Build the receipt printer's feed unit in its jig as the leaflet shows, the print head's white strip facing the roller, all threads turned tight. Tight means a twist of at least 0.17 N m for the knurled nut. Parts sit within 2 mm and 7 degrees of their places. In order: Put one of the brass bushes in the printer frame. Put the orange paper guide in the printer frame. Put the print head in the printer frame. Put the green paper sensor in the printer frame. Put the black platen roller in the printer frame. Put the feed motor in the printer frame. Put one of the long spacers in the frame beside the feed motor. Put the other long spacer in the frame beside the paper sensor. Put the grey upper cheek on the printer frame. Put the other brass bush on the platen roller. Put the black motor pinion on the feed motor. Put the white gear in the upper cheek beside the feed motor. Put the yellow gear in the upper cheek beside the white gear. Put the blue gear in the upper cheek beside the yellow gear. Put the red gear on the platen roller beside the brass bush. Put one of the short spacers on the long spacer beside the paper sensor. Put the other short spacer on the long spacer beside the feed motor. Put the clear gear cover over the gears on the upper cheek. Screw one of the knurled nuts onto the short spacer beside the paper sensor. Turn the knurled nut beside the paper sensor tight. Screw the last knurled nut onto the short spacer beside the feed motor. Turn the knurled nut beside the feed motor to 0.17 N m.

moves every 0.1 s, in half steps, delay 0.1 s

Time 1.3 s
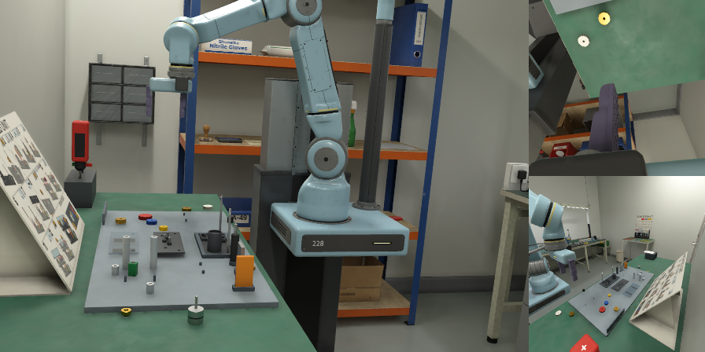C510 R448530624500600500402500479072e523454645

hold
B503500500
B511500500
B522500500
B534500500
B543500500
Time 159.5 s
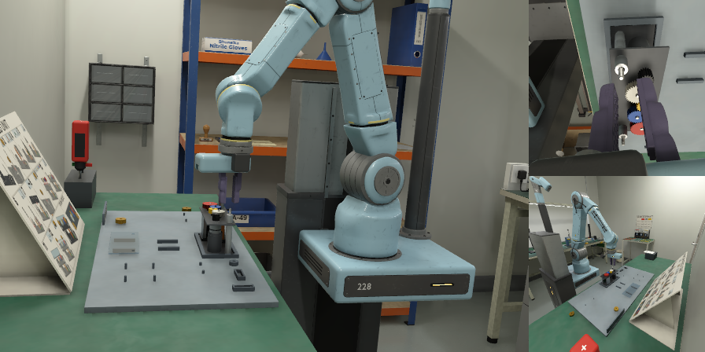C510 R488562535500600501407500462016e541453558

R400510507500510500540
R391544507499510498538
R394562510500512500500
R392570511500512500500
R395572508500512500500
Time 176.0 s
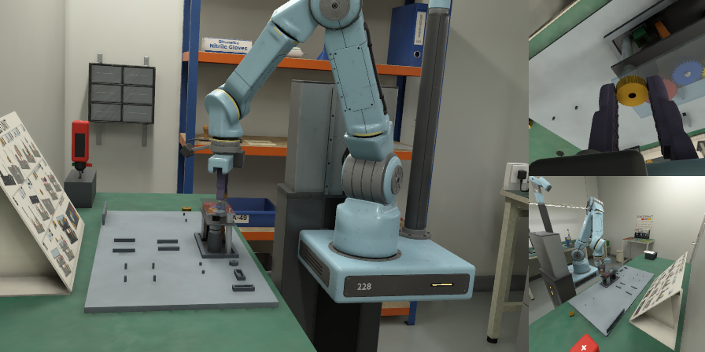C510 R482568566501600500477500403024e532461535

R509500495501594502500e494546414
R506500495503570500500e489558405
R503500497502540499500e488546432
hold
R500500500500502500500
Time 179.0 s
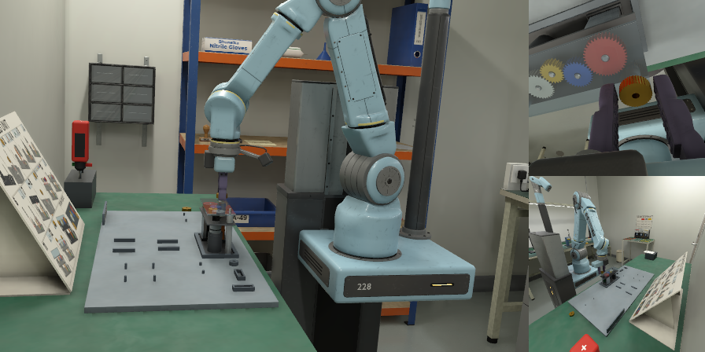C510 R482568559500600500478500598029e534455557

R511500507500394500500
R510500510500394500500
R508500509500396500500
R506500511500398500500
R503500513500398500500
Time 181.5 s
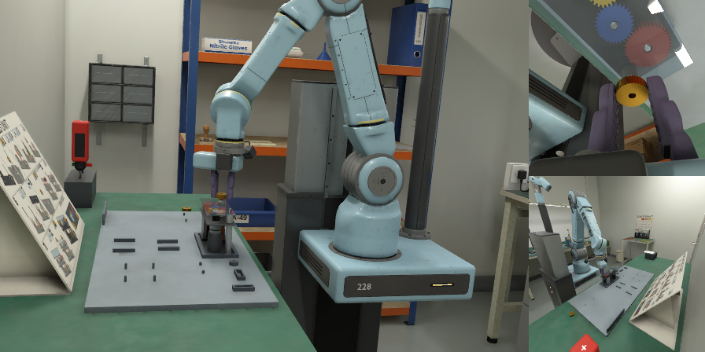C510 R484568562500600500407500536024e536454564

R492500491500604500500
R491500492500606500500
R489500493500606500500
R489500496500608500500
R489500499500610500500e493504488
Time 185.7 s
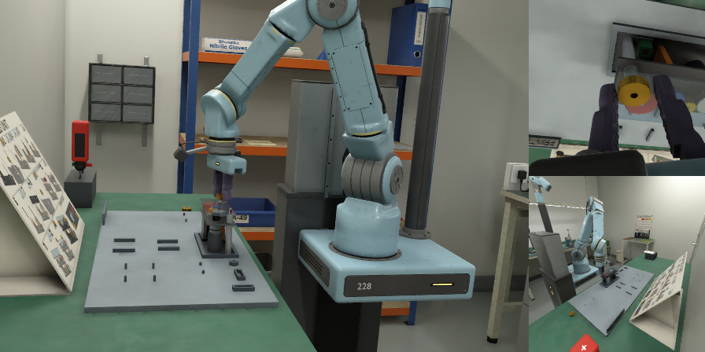C510 R479568565501600501564500423029e531460537

R495500488500390500500
R497500487500388500500
R499500486500388500500
R504500486500390500500
R505500488500388500500
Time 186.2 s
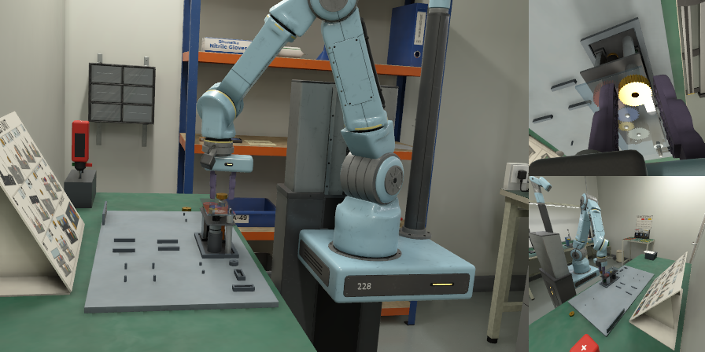C510 R478568562500600501599500517029e531457547

R507500489500388500500
R511500491500388500500
R512500493500388500500
R513500497502388499500
R514500499502390499500
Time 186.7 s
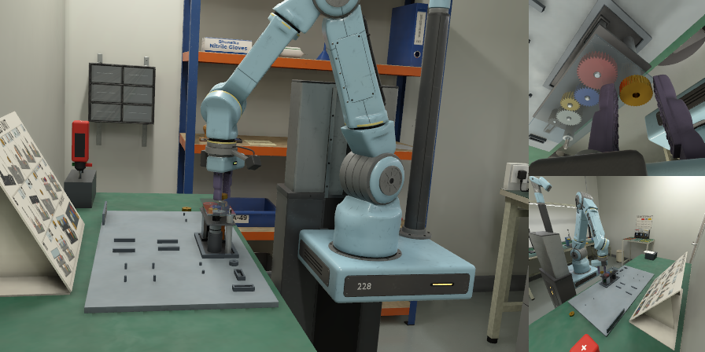C510 R480568559500600500534500594029e533455554

R514500501500392500500
R511500504500394500500
R511500507500392500500
R509500508500394500500
R509500511500396500500
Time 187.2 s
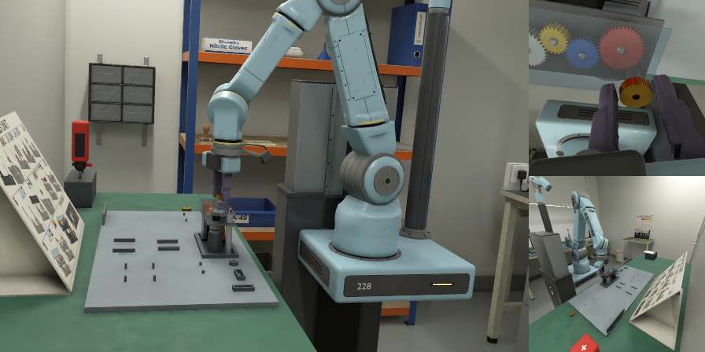C510 R484569560501600501437500578029e535454560

R506500511500398500500
R505500512500396500500
R500500513500398500500
R497500513500398500500
R497500513500398500500
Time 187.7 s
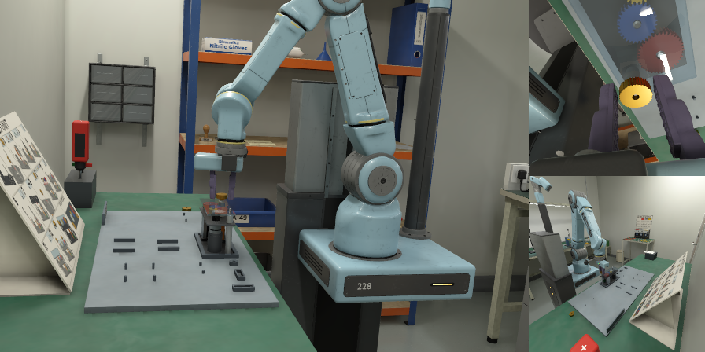C510 R485569563500600501400500492029e536453564

R495500512500398500500
R492500509500400500500
R489500506499410498500
R493500504499426498491
R496500501500454500500
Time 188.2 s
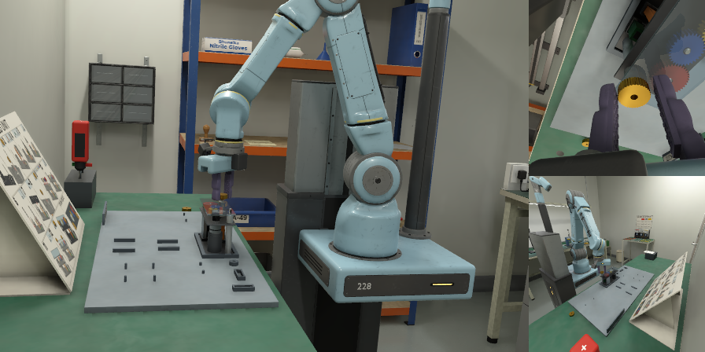C510 R483568565500600500446501416029e534454568

R499500498
R500500497500516500492
R505500496500544500500
R506500495500570500500e506500498
R506500492500590500504
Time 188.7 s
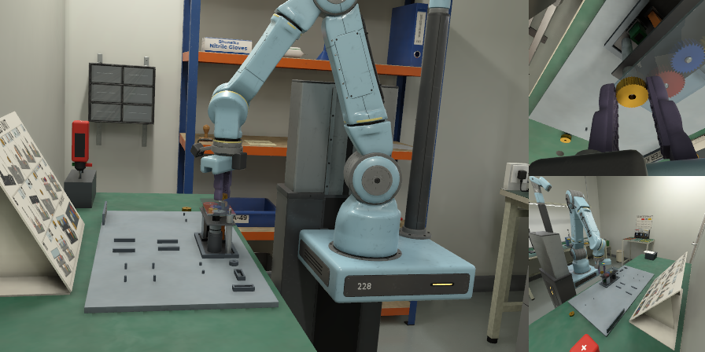C510 R483568565500600501451501413023e534454568

R508500491500602500500
R505500491500604500500
R504500489500602500500
R501500489500602500500
R500500487500602500500
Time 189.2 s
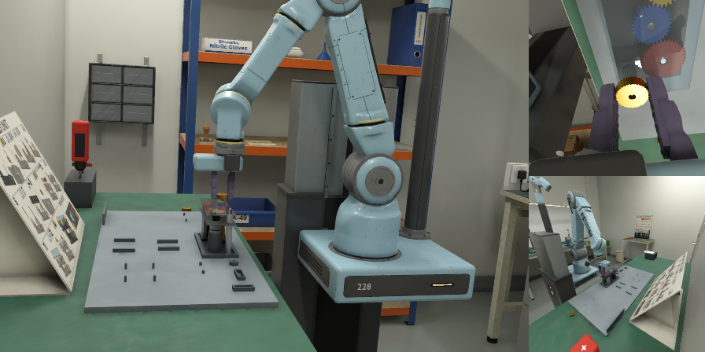C510 R484569563501600501401501486024e535454565

R498500488500602500500
R497500490500602500500
R494500489500602500500
R492500491500606500500
R491500492500608500500
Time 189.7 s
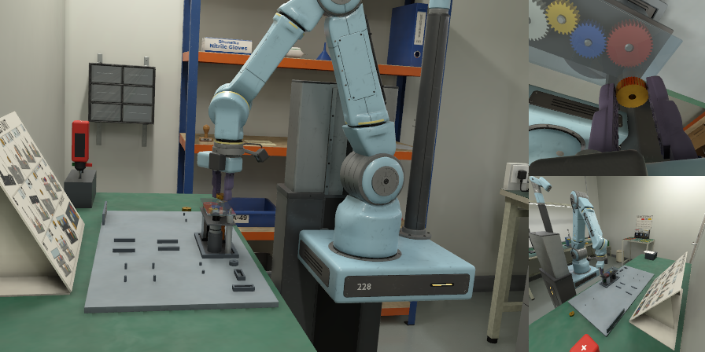C510 R484568561500600501431500573024e535454560

R491500495500608500500
R490500498500608500500
R489500499500612500500
R488500502500614500500
R490500503500614500500e492504484
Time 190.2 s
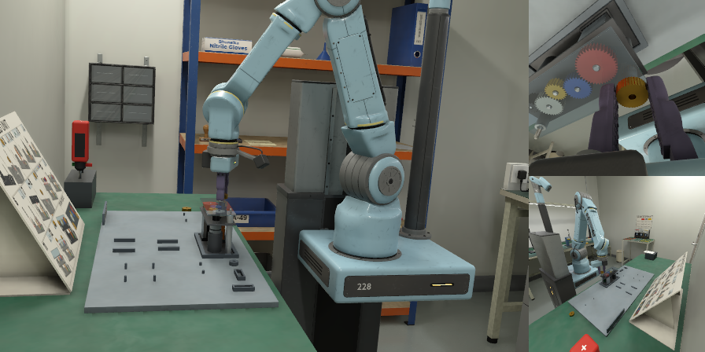C510 R481568560500600501526499597024e534455555

R492502506498612501500e492504484
R494502508498612501500e494506477
R496500508499614498500
R498500510499612498500
R500500510500612500500
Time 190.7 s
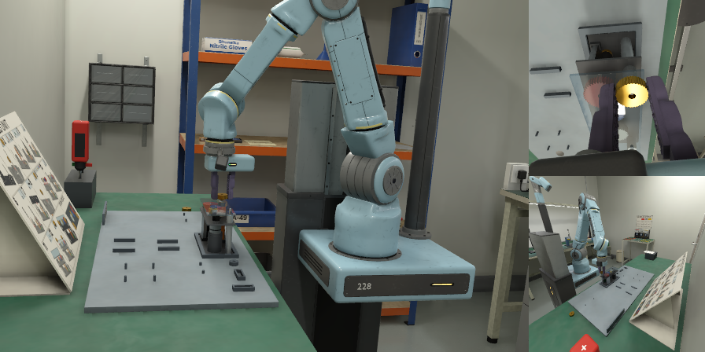C510 R479568562500600501597499524023e532457549

R503500510500612500500
R505500509500614500500
R506500508500612500500
R511500507500612500500
R512500505500614500500
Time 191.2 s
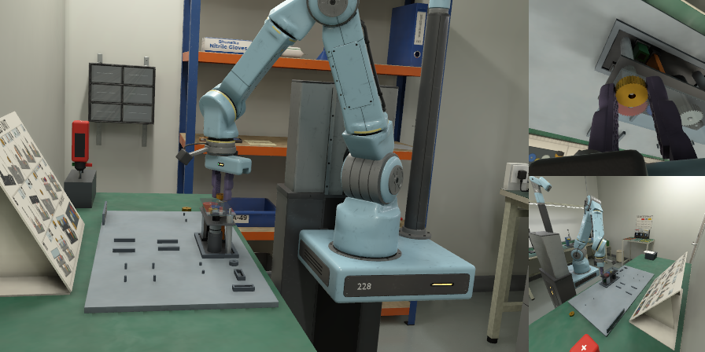C510 R479568565500600500569500428023e531460538

R513500503500612500500e498524444
R513500500500612500500e498530437
R513502497500612500500e494540427
R512502495500612500500e492548424
R511502494499596498500
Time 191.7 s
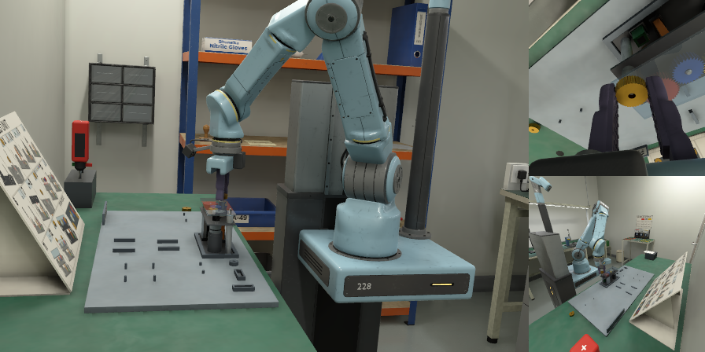C510 R482568565500600500470500405023e530467522

R508500494500574497500e490548438
R506500495502546499500e492540452
R503502497500520500500e495522475
hold
hold
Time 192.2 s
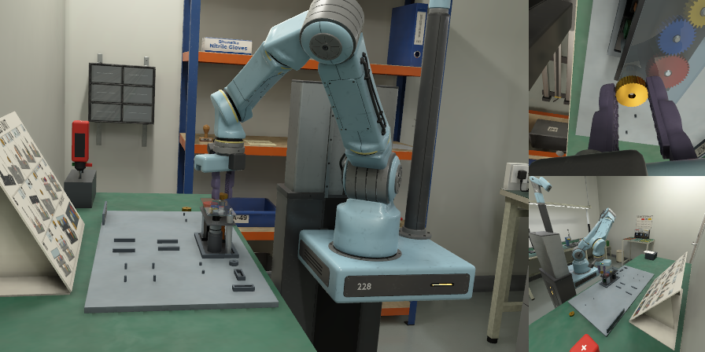C510 R484568564500600500422500437023e528477508

R501500502502472499510
R498500504502442499506
R495500507500414500500
R491500508500396500500e506444580
R487500506499388498500e505448584
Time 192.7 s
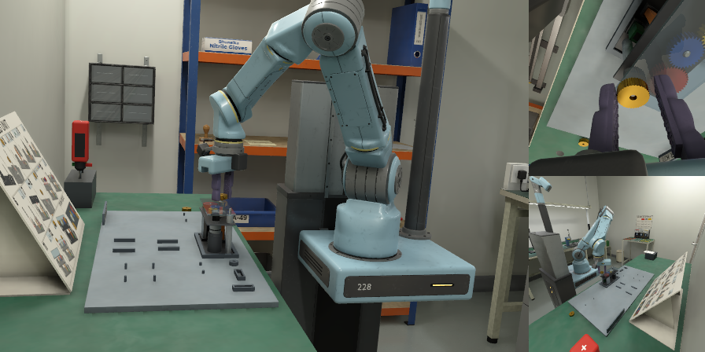C510 R483568565500600501451501413029e529472515

R486500501500386500500e505458579
R486500499500388500500e505468569
R488498495500386500500e502472563
R488498492500388500500e502478556
R491500489500390500500
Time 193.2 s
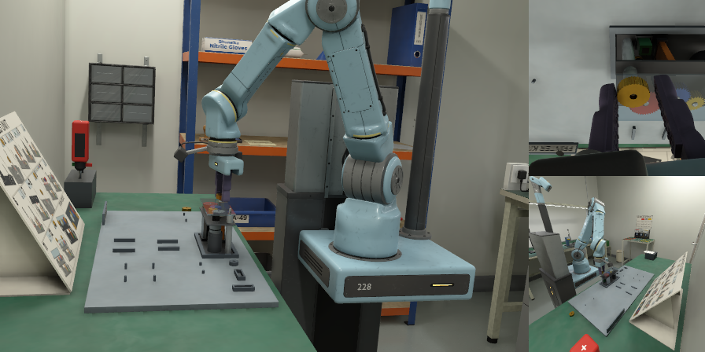C510 R480569565500600501552500414029e531461535

R493500488500388500500
R494500487500386500500
R497500487500388500500
R500500487500390500500
R504500486500388500500
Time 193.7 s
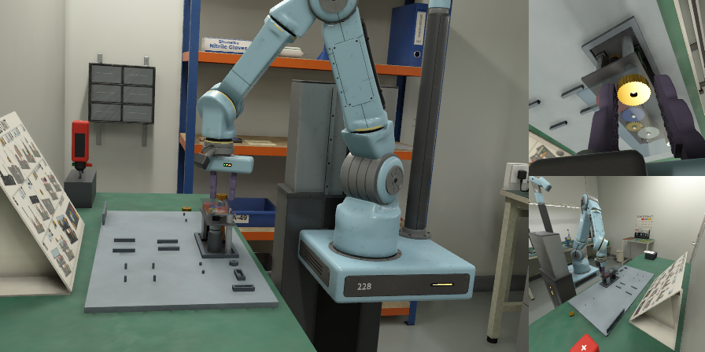C510 R478569562500600500600500502029e531457546

R508500488502388499500
R510500490502386499500
R509500492500388500500
R511500494500388500500
R515500496500388500500
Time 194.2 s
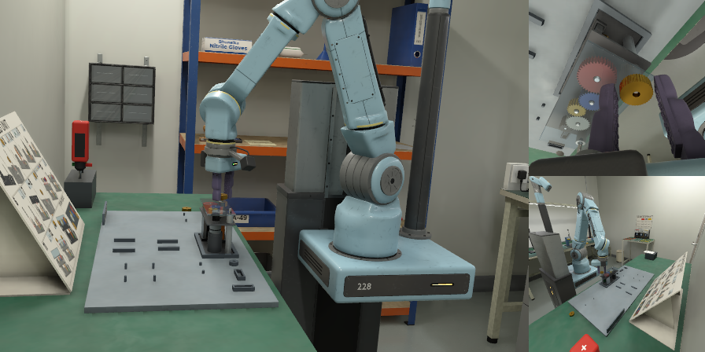C510 R480569559500600500547500588029e533456553

R514500499500390500500
R513500503500392500500
R512500505500394500500
R512500508500392500500
R510500510500394500500
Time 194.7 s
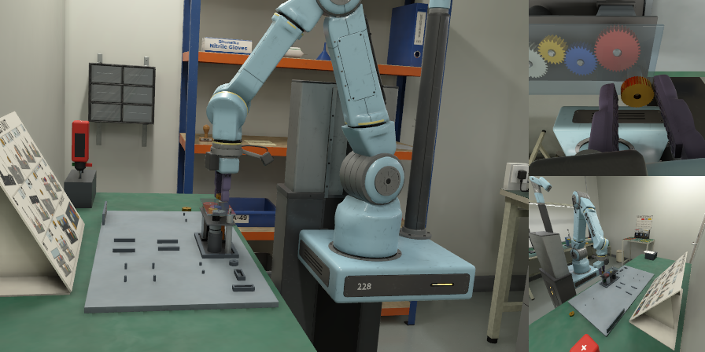C510 R483569559500600500449500586029e535454559

R506500511500398500500
R505500512500398500500
R503500513500398500500
R500500513500398500500
R497500513500398500500
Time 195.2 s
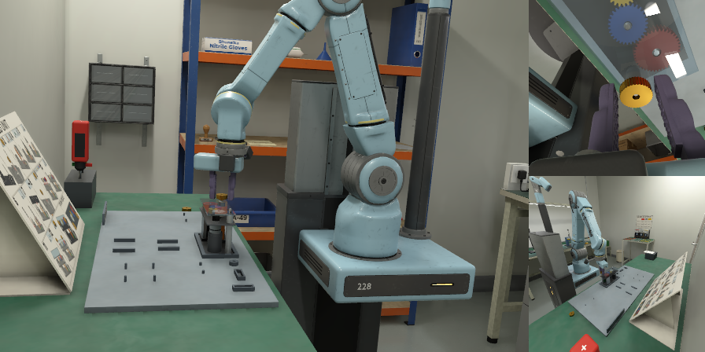C510 R485569562501600500400501505029e536454563

R496500511500398500500
R495500509500398500500
R491500508500400500500
R491500505500414500500
R491500502500434500471
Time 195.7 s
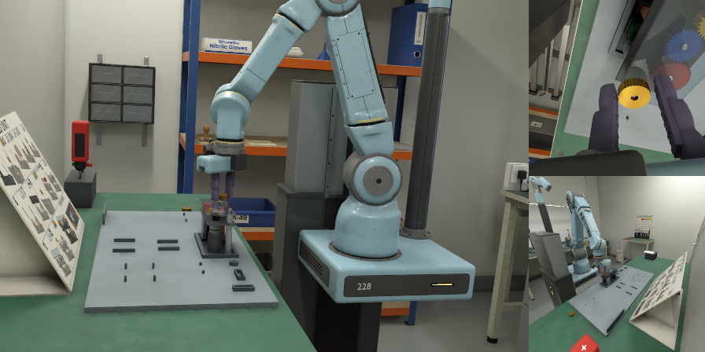C510 R484569565500600501438501422029e535454567

R494500499500464500500
R497500500500488500500
hold
hold
hold
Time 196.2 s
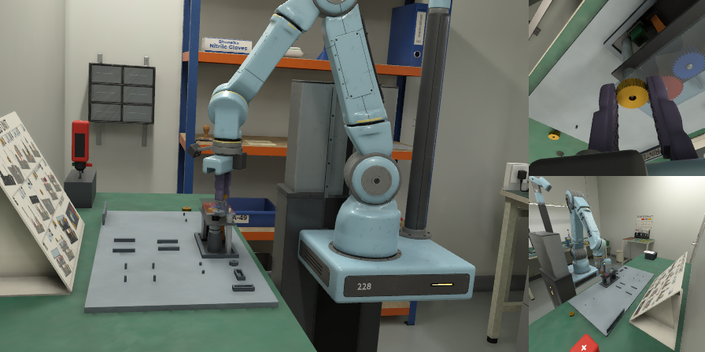C510 R483569565500600501465501406023e534454568

hold
R503500497500528500500
R505500496500556500500
R506500495499580498500
R506500492497594500500e505500496
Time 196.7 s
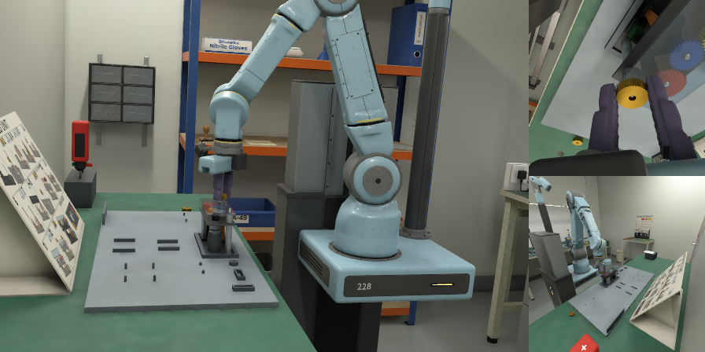C510 R483569565500600501441501420023e534454567

R505500491500600500500
R505500491500600500500
R504500489500602500500
R501500489500602500500
R500500490500602500500
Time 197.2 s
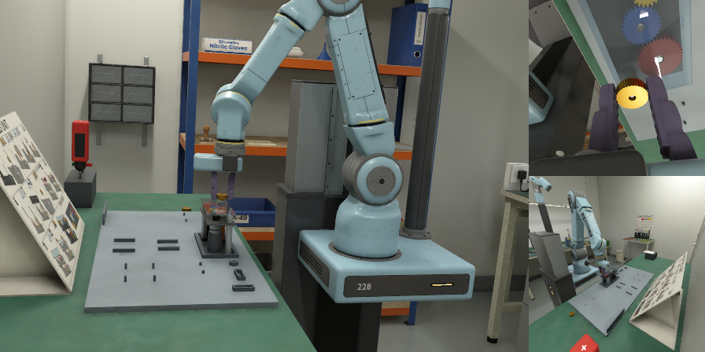C510 R485569562500600500400500501023e536454564

R498500488500600500500
R497500490499604498500
R494500489500606497500
R494500492500606497500
R492500494499606498500
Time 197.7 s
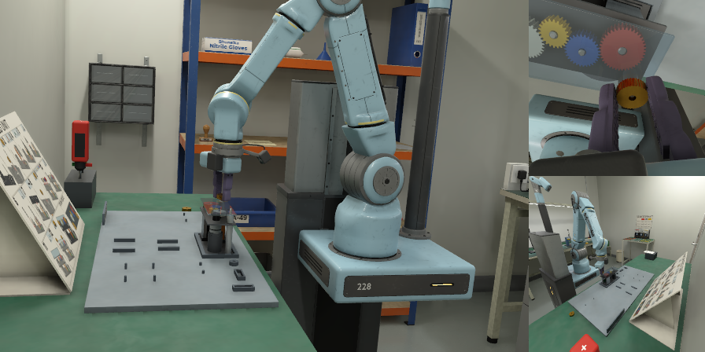C510 R483569560500600501444499583023e535454560

R491502495499606498500
R492502496499608498500
R490502498500606500500
R492502499500608500500
R493502501499606498500e493506482
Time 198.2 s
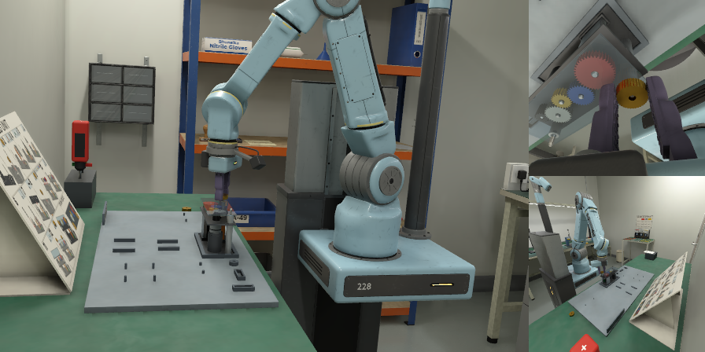C510 R480569560500600501539499592023e533455554

R494502502499608498500
R495502504499608498500
R498502504500606500500
R500502503498590501500
R500502500497560500500
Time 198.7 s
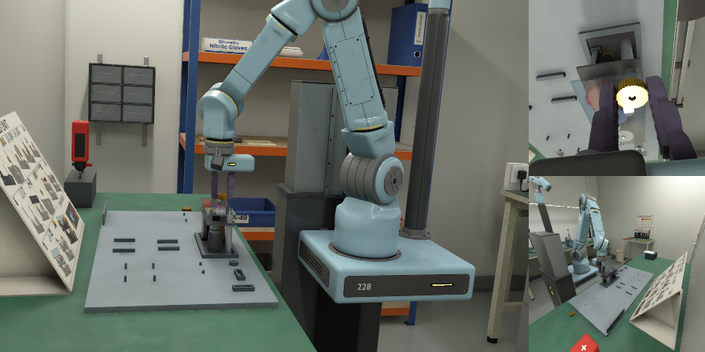C510 R479568562500600501598500518023e532457548

R500504500497542500500
R502502499500536500500
R500502497500534500500
R502502499500536500500
R501504502499554498500
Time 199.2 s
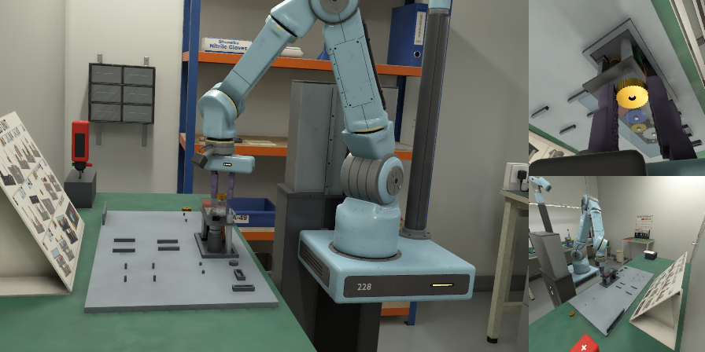C510 R479568564500600501598500479023e532458544

R504502502500582500500
R504502502500588500500
R506502501498578501500e498508473
R504502499498554501500
R503502497500530500500
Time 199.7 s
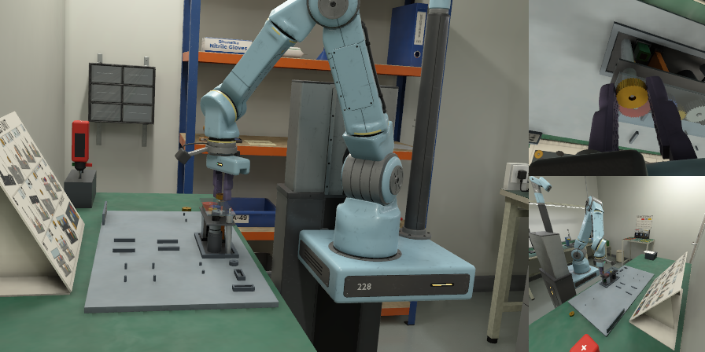C510 R480568565500600501563500423023e531460537

R500502497500516500500
R500502497499512498500
R500502497500512500500
R500502497498512501500
R502502496498516501500
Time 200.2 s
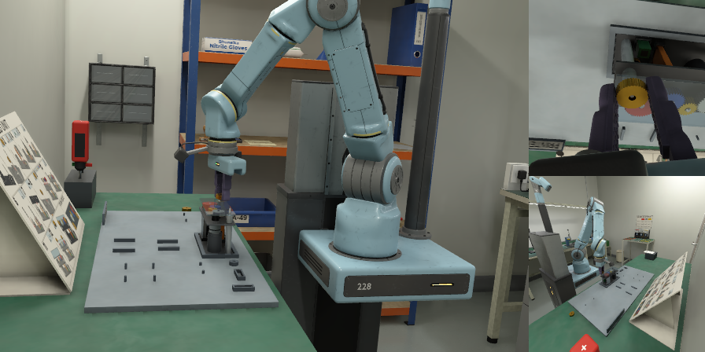C510 R480568565501600501551500414023e531461535

R503500497500526500500
R503500497500526500500
R500502497500518500500
R500502497500512500500
R500502497500512500500
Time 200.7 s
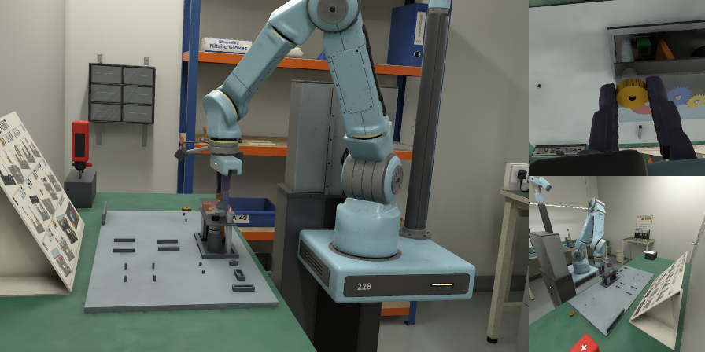C510 R481568565500600501534501406023e531462532

R500502497500512500500
R500502497500510500500
R500502497500510500500
R500502497500512500500
R500502497500512500500
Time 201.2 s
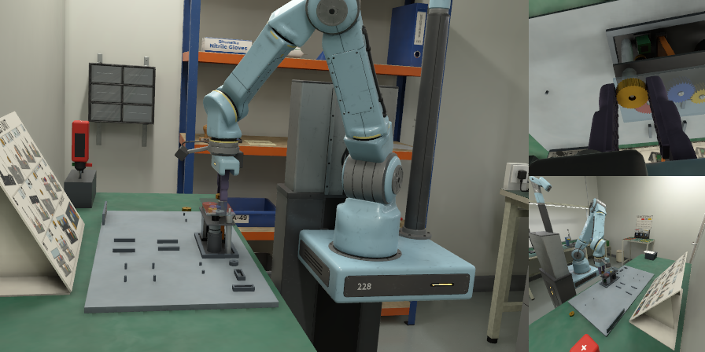C510 R481568565501600501524500403023e531463530

R500500497500512500500
R500500497500512500500
R500502497500510500500
R502502499498510501500
R502502499498512501500
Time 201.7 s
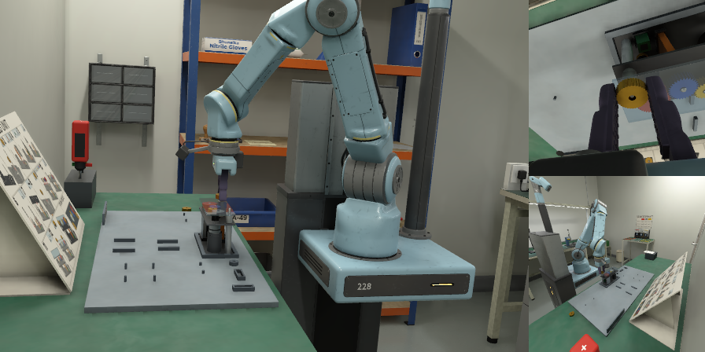C510 R481568565501600501514501401023e530464528

R500500497500512500500
R500500497500512500500
R500500497500512500500
R502500499500512500500e502500499
R502500499500512500500
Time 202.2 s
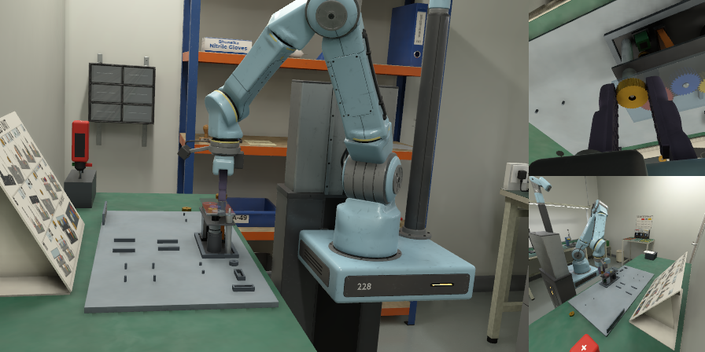C510 R482568565500600501503501400023e530465526

R502502499500512500500
R500500497500512500500
R500500497500512500500
R500500497500512500500
R502502499500512500500
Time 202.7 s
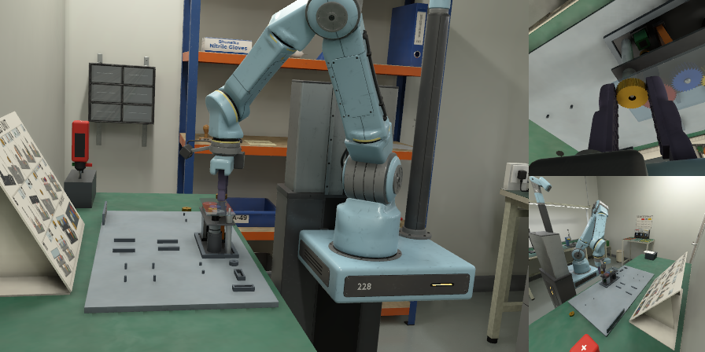C510 R482568565500600501492501400023e530466525

R500500500500498500500
hold
hold
hold
hold
R502500499500514500500
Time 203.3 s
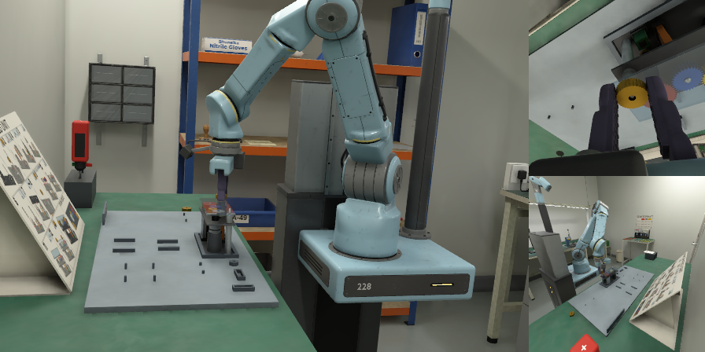C510 R482568565500600501492501400023e530466524

R502500499500528500500
R502500499500532500500
R502500499500528500500
hold
hold
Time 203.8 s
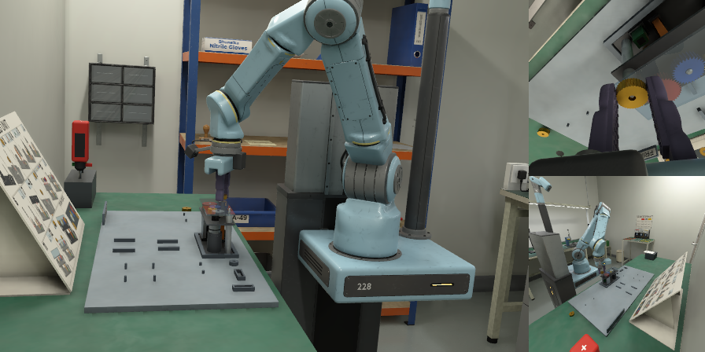C510 R483569565501600501472501404023e530468520

R500500500500504500500
hold
hold
R500500500500502500510
R500500500500502500506
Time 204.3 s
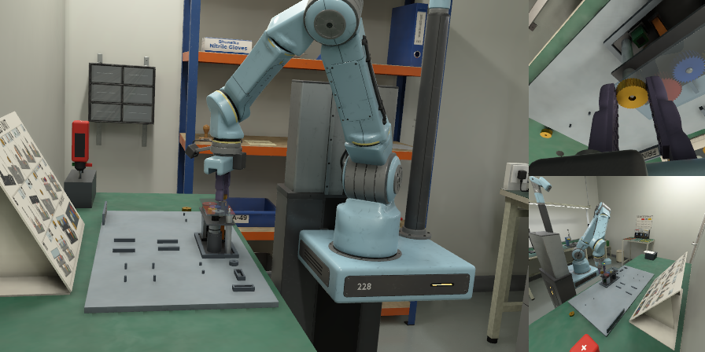C510 R483569565501600501471501404023e530468520

hold
hold
hold
R500496500
R500490500
R500472503500498500500
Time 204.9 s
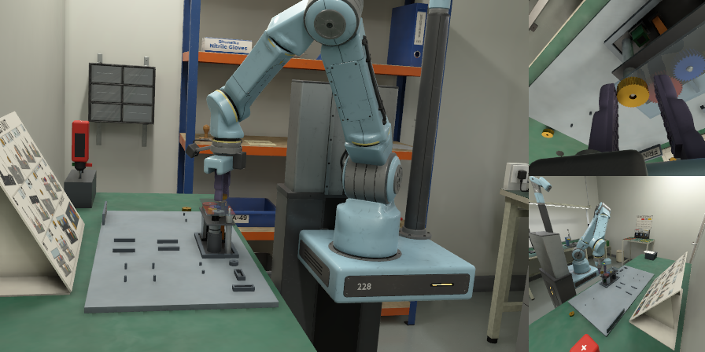C510 R483568565501600501470501405029e530469520

R496456508500494500500
R484454531500476500500
R470464558500458500505
R460490577500448500500e449492558
R458514581500442500500e420518535
